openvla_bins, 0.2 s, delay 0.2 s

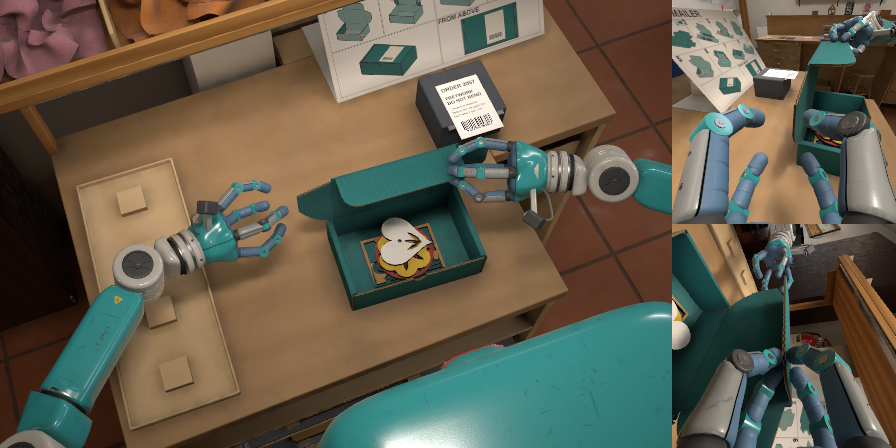R 174 -78 1125, -99 -3 13, 1 -99 -15, 13, tips 0 -11 124, 12 0 124, 0 15 124, -10 0 122. L -96 -21 1151, 81 -43 40, 49 14 -86, 50, tips 0 31 123, 32 0 123, 0 -32 124, -32 0 123. Base. Camera 1168, -2 -45 -89

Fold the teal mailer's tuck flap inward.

135 124 126 101 135 126 77 128 128 128 128 128 128 128 124 129 128 128 129 128 128 128 128 128 128 101 128 128 128 128 128 128 128 128 128 128 128 128 128 128 128
